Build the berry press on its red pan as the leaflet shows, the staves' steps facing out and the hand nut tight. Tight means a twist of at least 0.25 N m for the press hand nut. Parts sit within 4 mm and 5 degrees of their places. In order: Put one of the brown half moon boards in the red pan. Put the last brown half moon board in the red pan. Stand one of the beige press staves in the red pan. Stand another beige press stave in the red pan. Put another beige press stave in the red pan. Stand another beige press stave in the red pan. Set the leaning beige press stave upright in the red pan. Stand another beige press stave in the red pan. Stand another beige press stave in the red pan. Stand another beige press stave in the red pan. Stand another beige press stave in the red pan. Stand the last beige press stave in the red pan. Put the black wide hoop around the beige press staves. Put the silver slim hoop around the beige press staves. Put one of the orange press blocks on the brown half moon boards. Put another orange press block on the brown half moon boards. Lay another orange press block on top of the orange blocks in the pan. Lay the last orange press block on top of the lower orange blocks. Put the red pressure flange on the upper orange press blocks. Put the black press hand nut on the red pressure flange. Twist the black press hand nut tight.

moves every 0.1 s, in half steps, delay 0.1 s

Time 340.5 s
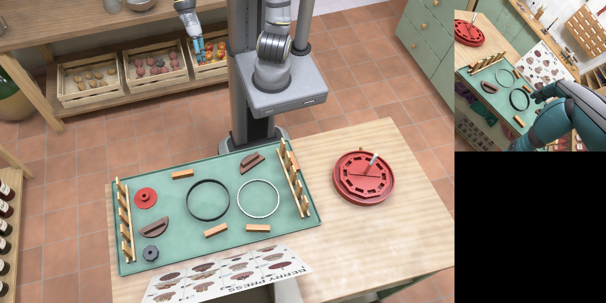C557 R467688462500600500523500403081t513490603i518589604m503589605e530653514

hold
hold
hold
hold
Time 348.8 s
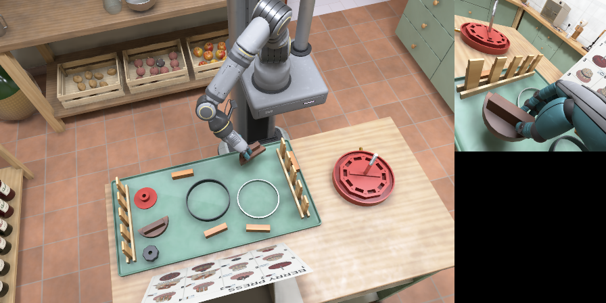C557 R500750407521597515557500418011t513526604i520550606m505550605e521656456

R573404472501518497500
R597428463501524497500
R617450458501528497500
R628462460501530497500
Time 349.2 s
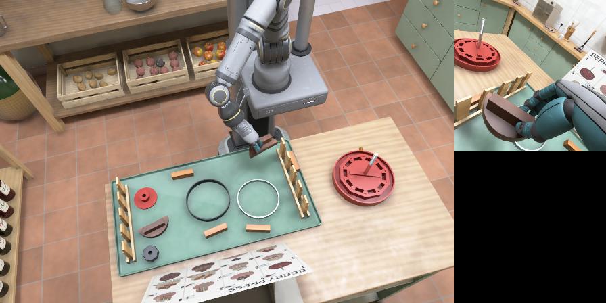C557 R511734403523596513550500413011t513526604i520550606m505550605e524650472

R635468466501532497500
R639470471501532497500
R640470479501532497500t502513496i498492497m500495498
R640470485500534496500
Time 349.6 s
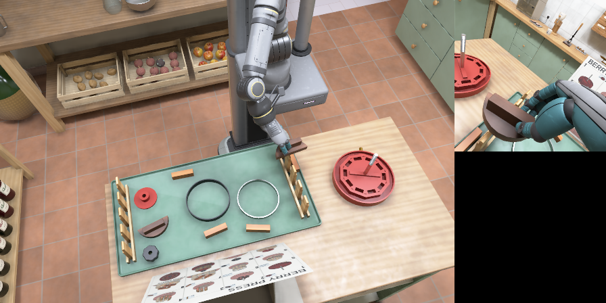C557 R532729397525596511534501406011t513526604i520550606m505550605e524648483

R642470495500534496500
R641470504500534496500
R642470512499532496500
R640470519499534496500
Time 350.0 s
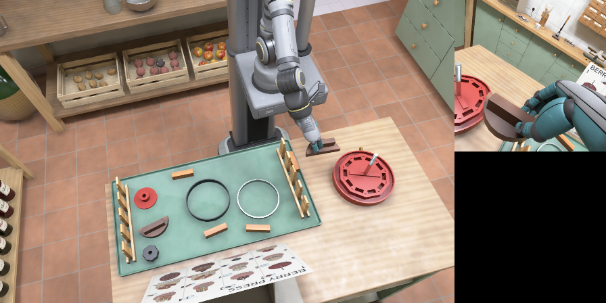C557 R555724395528596507516502401011t513526604i519550606m505550605e525648489

R639470526500534496500
R636476531500532496500
R624504534500530496500
R609536533499526496500
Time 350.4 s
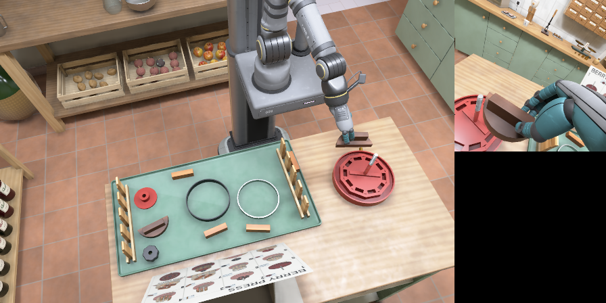C557 R578719399529596501498502400011t513526604i519550606m505550605e529648491

R580570525499520496500
R556592517
R531604509499508498500
R519606505
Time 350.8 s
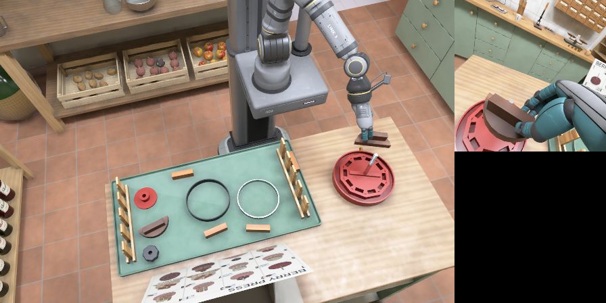C557 R593728404530595497486502401011t513526604i519550606m505550605e533648483

R510604503
R506598498
R500586489
R497572482499500498500
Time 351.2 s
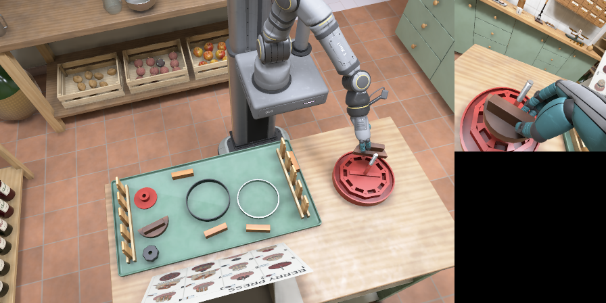C557 R596746404530595497484502401011t513526604i519550606m505550605e536651469

R495556476
R495544476
R495528482
hold
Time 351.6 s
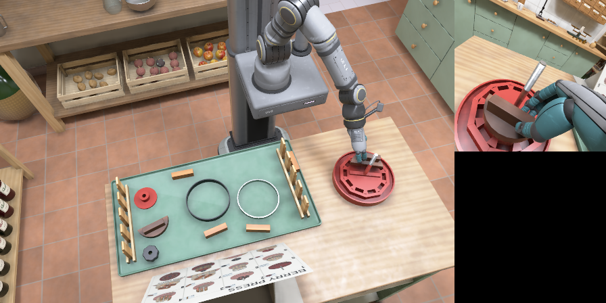C557 R595756401531595497484502401011t513526604i519550606m505550605e539655460

hold
hold
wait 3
R497498497
hold
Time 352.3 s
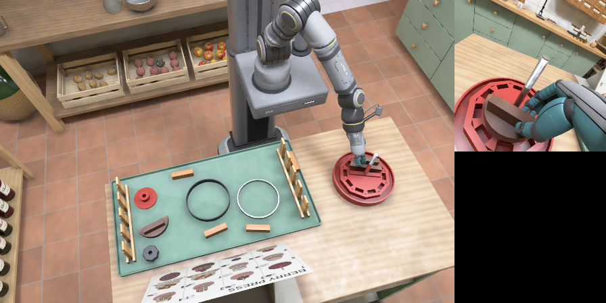C557 R595758400531595496484501401011t513526604i519550606m505550605e539656458

hold
hold
hold
R497500499500500496500
R497500497502500493500
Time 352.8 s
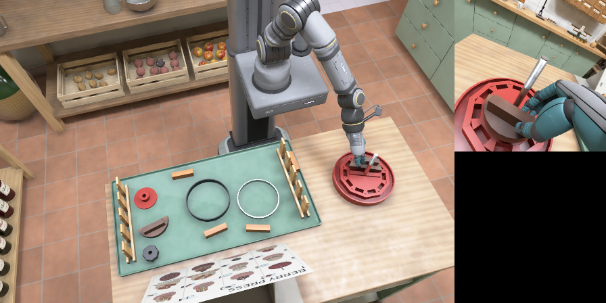C557 R595758400531595496484501401011t513526604i519550606m505550605e539656458

R496500495502500489500
R496502495502500489500
R497508497501500491500
R497512499
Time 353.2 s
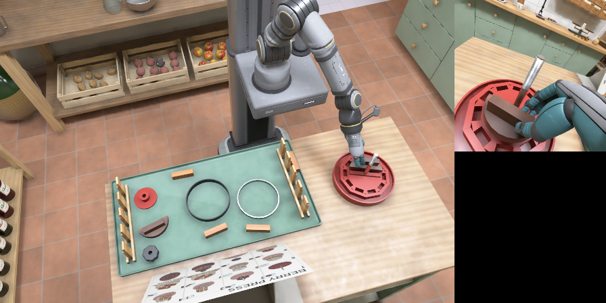C557 R595758399536593497484503401011t513526604i519550606m505550605e538656458

R499516498
R499516498
R499512498
hold
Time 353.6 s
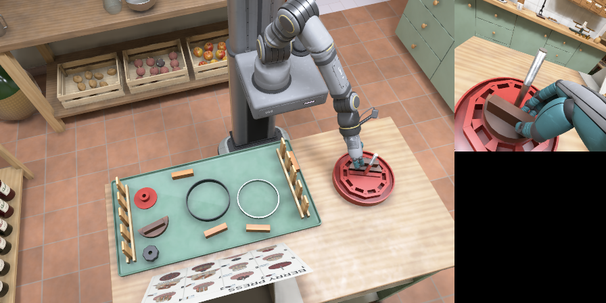C557 R595761399537593497484503401011t513526604i519550606m505550605e538657455

hold
hold
Rt501510497i500495498m500497499
Rt500504499i500498500m500499500
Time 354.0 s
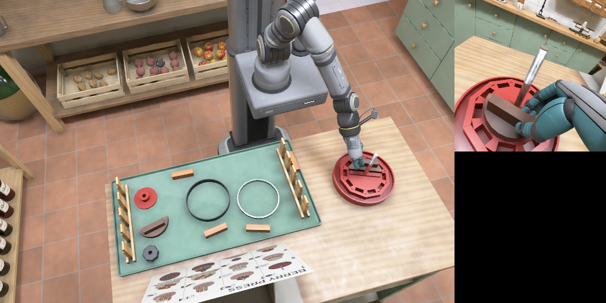C557 R595761399537593497484503401011t513526604i519550605m505550605e538657455

Rt500499500i500501500m500501500
Rt500499500i499501500m500501500
Rt500499500i499502500m500502500
Rt500498500i500503500m500503500
Rt500495500i500507500m500506500
Rt500495500i500507500m500506500
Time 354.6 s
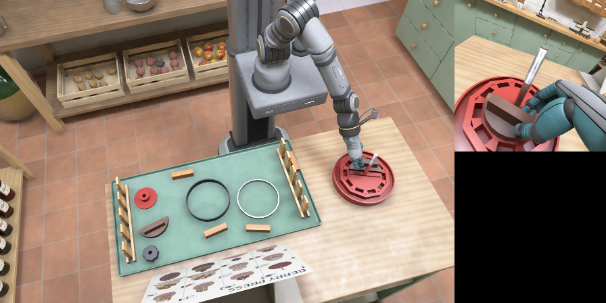C557 R595762399537593497484503401017t513523605i519552606m506553605e538657455

Rt500497500i500505500
hold
Ri501501500m500501500
hold
R498496501
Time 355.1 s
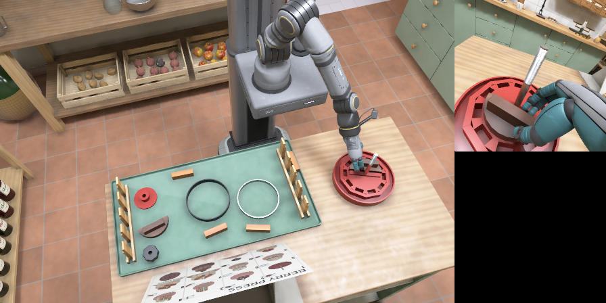C557 R595762399537593497484503401028t513519605i520559606m506559605e538657455

R492484501
R487468501
R483448500
R483430500
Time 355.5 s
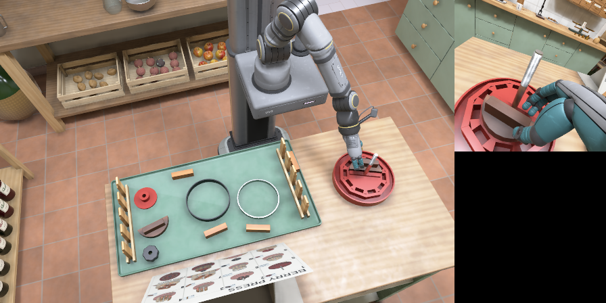C557 R594759399537593497484503401028t513519605i520559606m506559605e537656457

R487412499
R493398498
R497392499
R500394500
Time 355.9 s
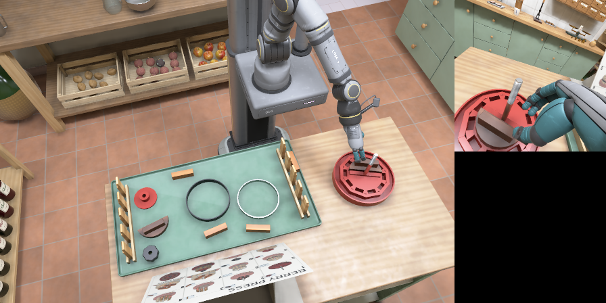C557 R592744399537593497484503401028t513519605i520559606m506559605e535651469

R501410502
R501430502
R503456501
R500478500502500499500
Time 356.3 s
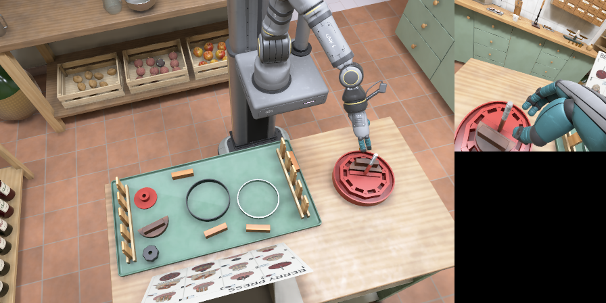C557 R592730399537593497484503401028t513519605i520559606m506559605e533648480

hold
hold
R499500498
hold
B500497500
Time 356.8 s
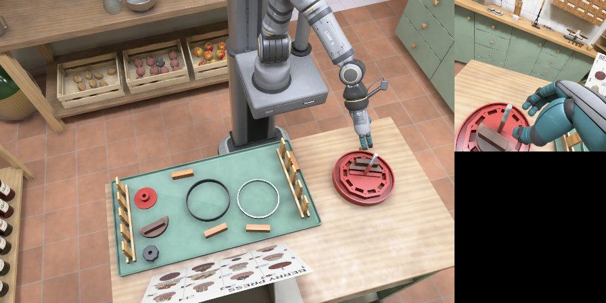C557 R592728400538593497484504401028t513519605i520559606m506559605e533648482

B500489500
B500477499
B500464499
B500453500
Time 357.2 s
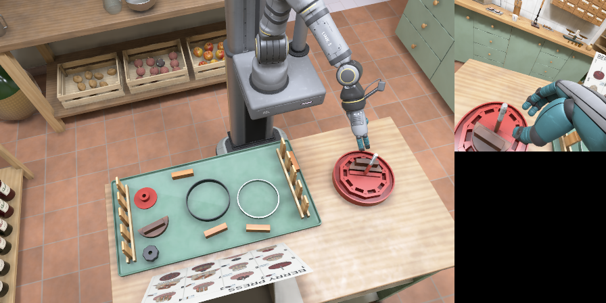C557 R588728399537593497484504401028t513519605i520559606m506559605e528648480

B500445500
B499439499
B499436499
B500435499
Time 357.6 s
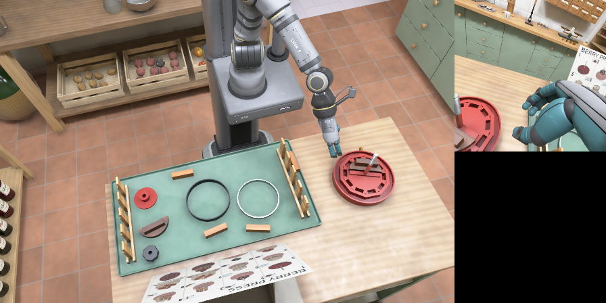C557 R565728393538593497483504401028t513519605i520559606m506559605e506648475

B500436499
B500440499
B499447499
B500456500
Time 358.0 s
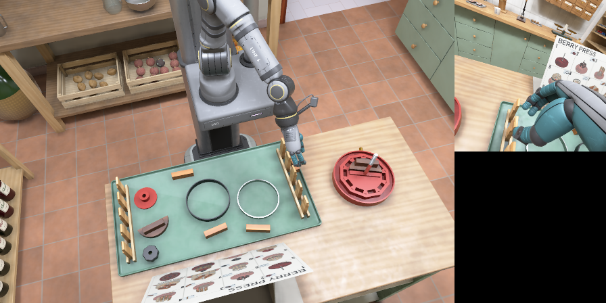C557 R538728387538593497483504401028t513519605i520559606m506559605e480648469

B500466500
B500478500
hold
hold
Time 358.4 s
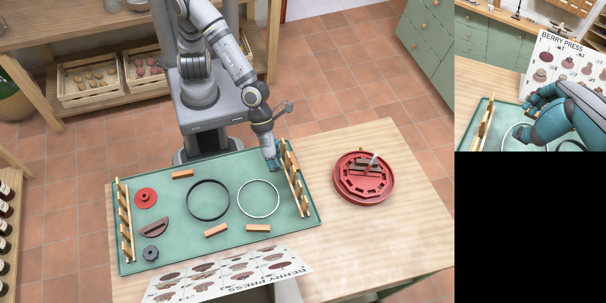C557 R523728383538592497483504401028t513519605i520559606m506559605e465648466

hold
hold
hold
hold
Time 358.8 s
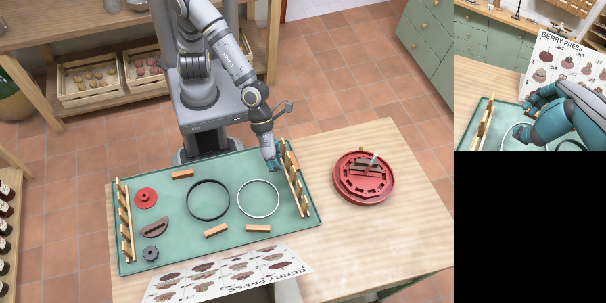C557 R524728384538593497483504401028t513519605i520559606m506559605e465648466

hold
R485496493500498500500t500497500i500504500m500504500
R465494488500494500500
R436500477501490502500t500497500
R411508470499484503500
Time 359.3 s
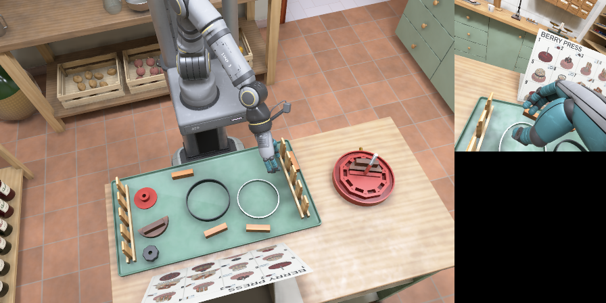C557 R522728383538593498484504401032t513517605i520562606m506562605e465648467

R396520463500482504500
R388526459497480503500
R384530459498480505500
R379534458498480505500
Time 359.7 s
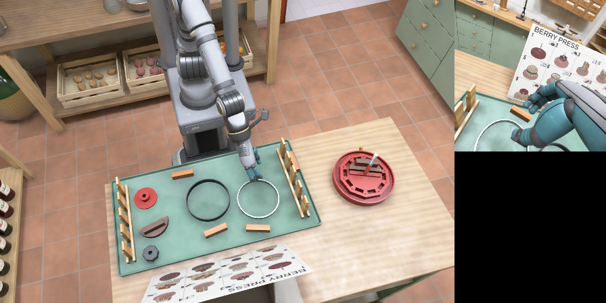C557 R507731378536593501493504400035t513516605i520563606m506563605e463648467

R379536458498478505500
R377538457497478503500
R376538455497476503500
R374538456497478503500
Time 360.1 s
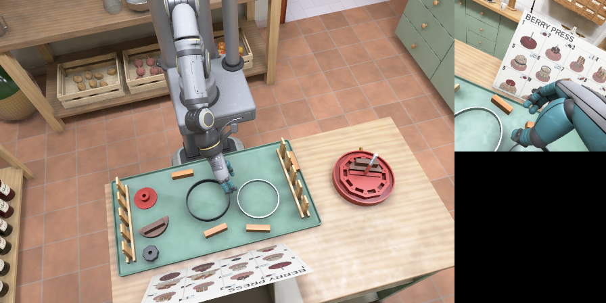C557 R487736372533594505505503400035t513516605i520563606m506563605e461649460

R374538456496478506500
R374538456496478506500
R375540458498478505500
R375540458497478503500
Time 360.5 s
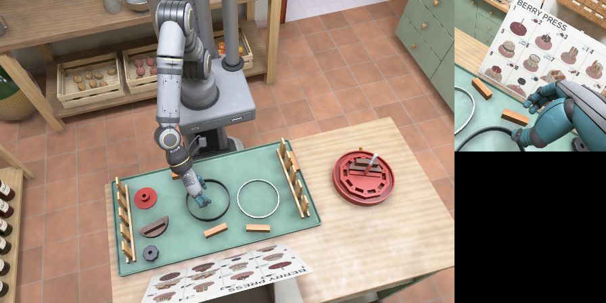C557 R466743365531595507517502402035t513516605i520563606m506563605e456652448

R375540460497478503500
R375540460497478503500
R380540460497478503500
R384542461497480503500
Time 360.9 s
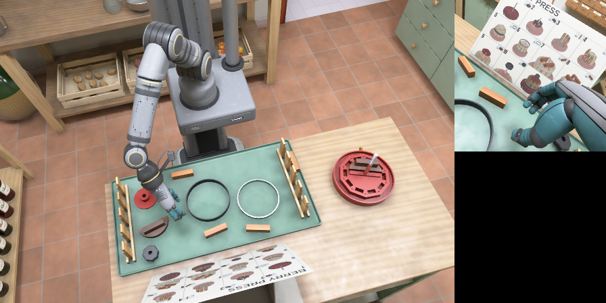C557 R446749358528596510530501405035t513516605i520563606m506563605e447660436

R390542465497482503500
R397544467497482503500
R415542473497486503500
R436540479497490503500
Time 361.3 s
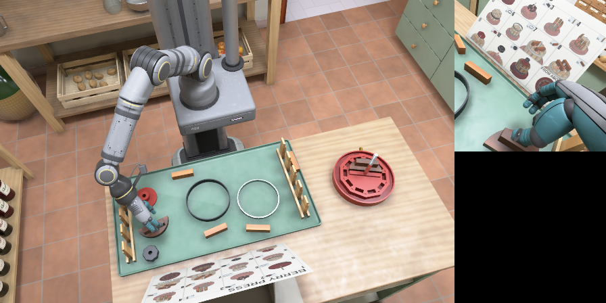C557 R427756352525596512541500409035t513516605i520563606m506563605e437672426

R463528488
R483516494
hold
hold
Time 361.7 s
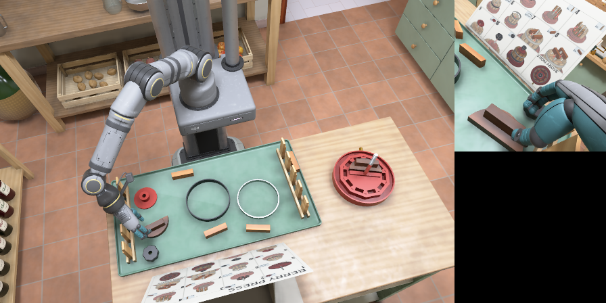C557 R419761349523597512545500411035t513516605i520563606m506563605e432679422

hold
hold
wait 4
R503510501
R501520502500498500500
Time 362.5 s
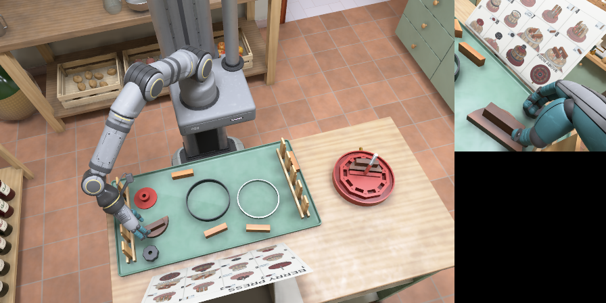C557 R419762349523597511545500410035t513516605i520563606m506563605e432680422

R501530502
R501534502
R501532502
R502528499
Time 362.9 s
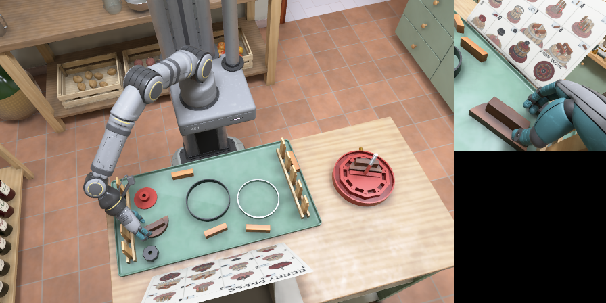C557 R419767349523597512545500411035t513516605i520563606m506563605e431681422

R500518500
hold
R500502500
hold
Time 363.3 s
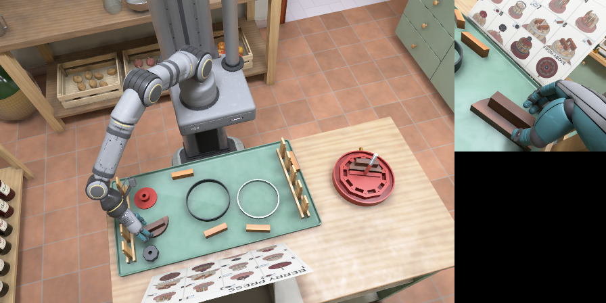C557 R419770349523597512545500411035t513516605i520563606m506563605e431683421

hold
Rt500506500i500494500m500495500
hold
Rt500506500i500494500m500495500
Rt500505500i500493500m500495500
Rt500505500i500493500m500495500
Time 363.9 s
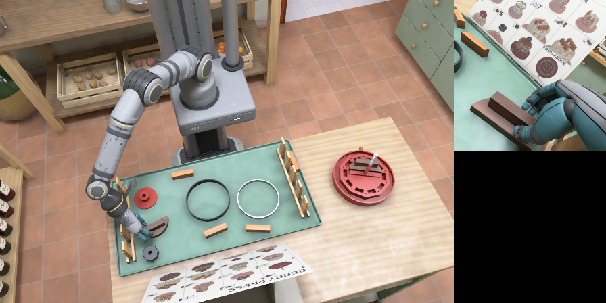C557 R419770349523597512545500411024t513521605i520558606m506558605e431683421

Rt500504500i500493500m500495500
Rt500505500i500493500m500495500
Rt500501500i500498499m500495500
R500494500i499499499m500495500
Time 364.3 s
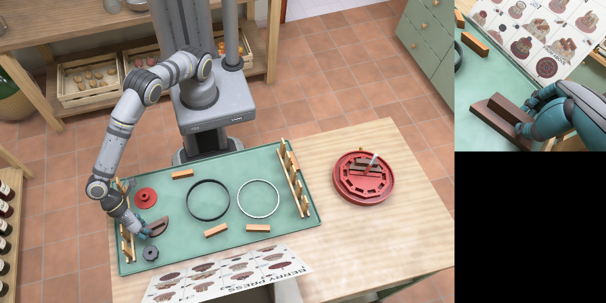C557 R419770349523597512545500411014t513525605i521551606m506552605e431683421

R500486500t500506498i499494498m500499499
R500472500t501512497i499492498m499498498
R500458500t501517495i498491498m499496497
R500452500i498491497m499494497
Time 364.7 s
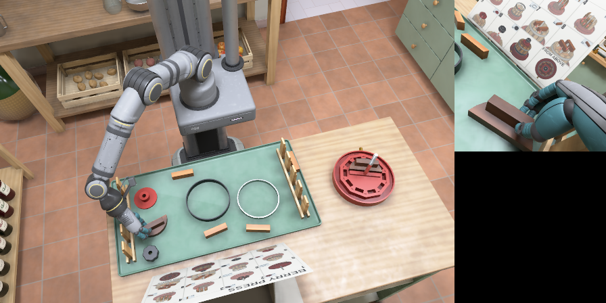C557 R419768349523597512545500411012t512525605i521549606m506551605e431682421

R500454500
R502466499t503516495
hold
hold
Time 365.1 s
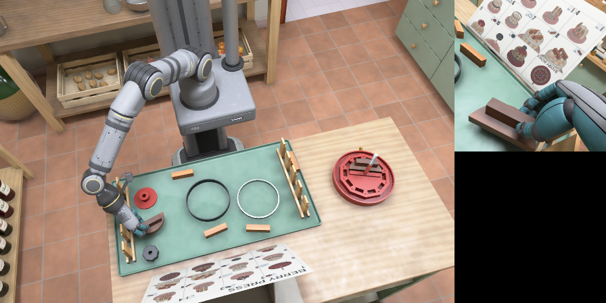C557 R419761349523597511545500411011t512526605i521549606m505551605e432679423

R500496500
hold
hold
R505482502
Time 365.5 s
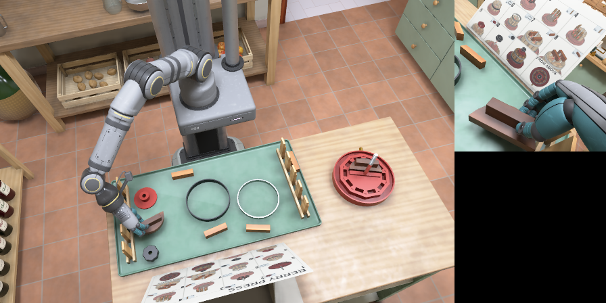C557 R419760349523597512545500411011t512526605i521549606m505551605e432678423

R516462502500502500500
R541442508502506499500
R571432511502508499500
R596436517501512497500
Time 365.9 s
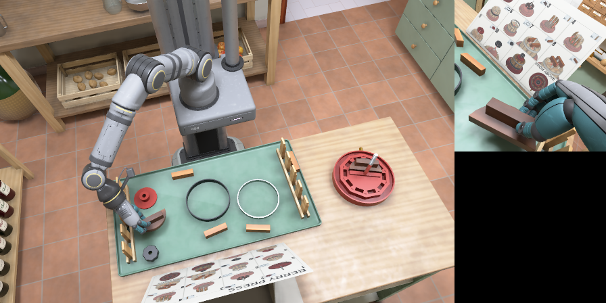C557 R423754350523597511544500410011t512526605i521549606m505551605e434675425

R617444520501512497500
R629454523503514497500
R636462525503514497500
R639468526503516497500
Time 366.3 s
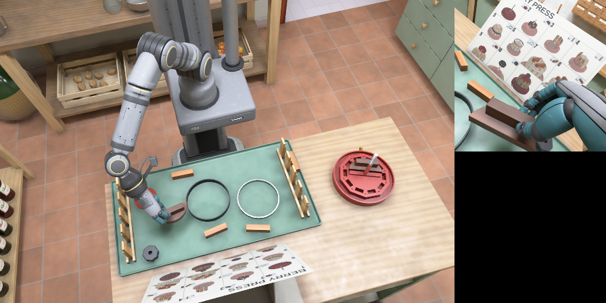C557 R442745353525596510537500407011t512526605i521549606m505551605e444663433

R639472526503516497500
R640474526503516497500
R640476524503516497500
R640478526503516497500
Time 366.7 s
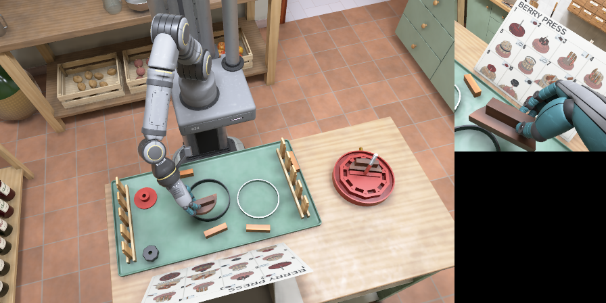C557 R465740357528596509528501404011t512526605i521549606m505551605e453655442

R640480526501516497500
R640482526501516497500
R640484526500516496500
R640486526500516496500
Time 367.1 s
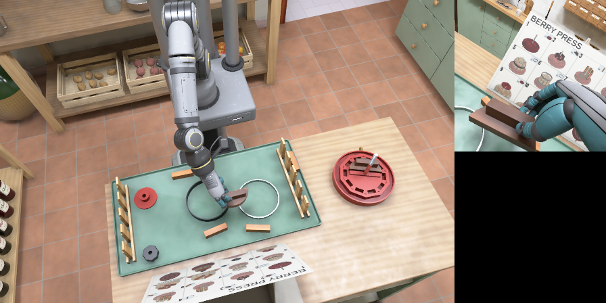C557 R488737361530595507519502402011t512526605i521549606m505551605e460652449

R642488525500516496500t504516495i498491497
R642490525500516496500
R642492525500516496500
R642494525500518496500
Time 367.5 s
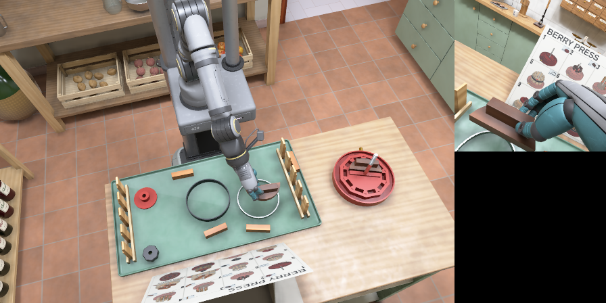C557 R511735366532595505510502401011t513526605i521549606m505550605e467651452

R642496525500518496500
R645498526500518496500
R645502526500516496500
R645504526500516496500
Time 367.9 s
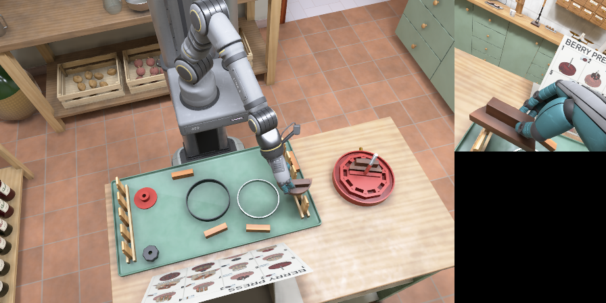C557 R534735369534594503501503400011t513526605i521549606m505550605e479653454

R643506527500518496500e605548528
R641508527500518496500
R641510527499516496500
R639514526499516496500
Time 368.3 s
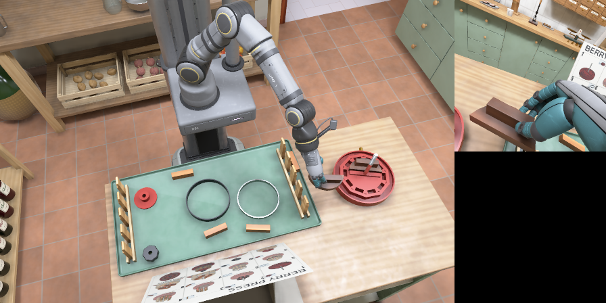C557 R558736374536593500491503400011t513526605i521549606m505550605e496660457

R638518524499516496500
R631526525500516496500
R620536523500514496500
R593554520500510496500
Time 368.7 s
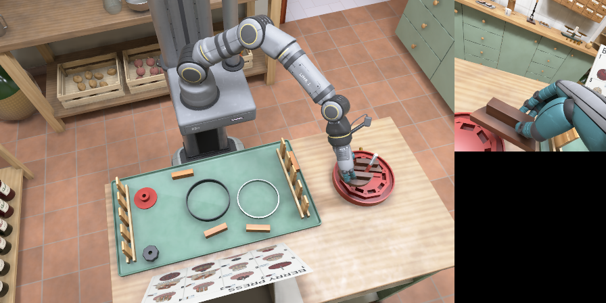C557 R581740377537593496482503402011t513526605i521549606m505550605e510673459

R567568517499508496500
R539572517
R519566521
R507554523
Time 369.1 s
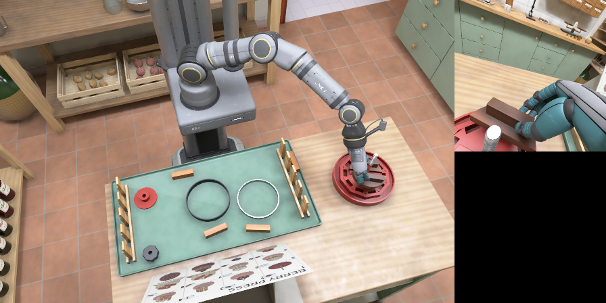C557 R592750381538592494477503403011t513526605i521549606m505550605e518687458

R502542523
R500528517
hold
hold
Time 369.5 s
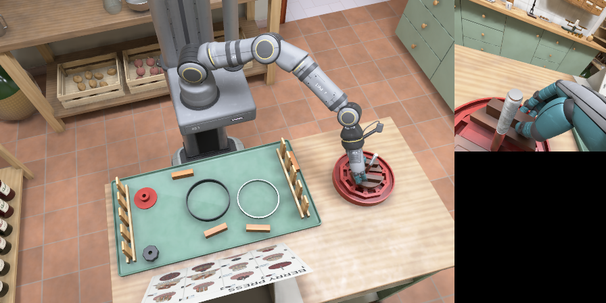C557 R593757384538592494477503403011t513526605i521549606m505550605e520690460

Rt502516495i498490497m500495499
R499498498
hold
hold
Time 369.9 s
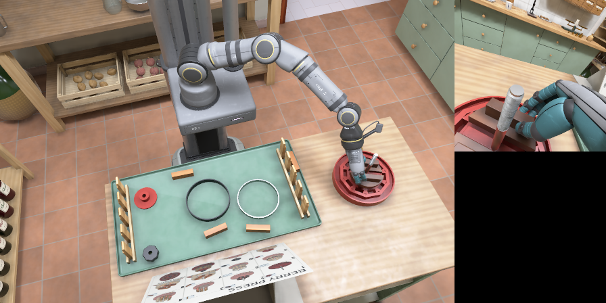C557 R593758384538592494477503403011t513526605i521549606m505551605e520690461

hold
hold
hold
R496498500
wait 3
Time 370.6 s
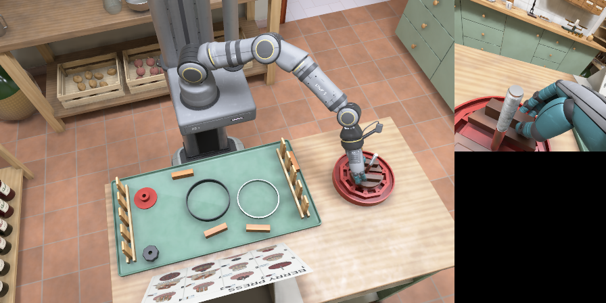C557 R592758384538592494477503403011t512526605i521549606m505551606e520690460

R499502503499502498500
R498504505499504498500
R498510505
R499512503
R498514501
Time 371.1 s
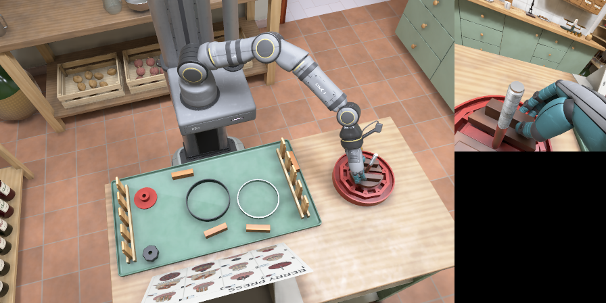C557 R592758385539592493476503403011t512526605i521549606m505551606e520690461

R497514499
hold
R497504499
hold
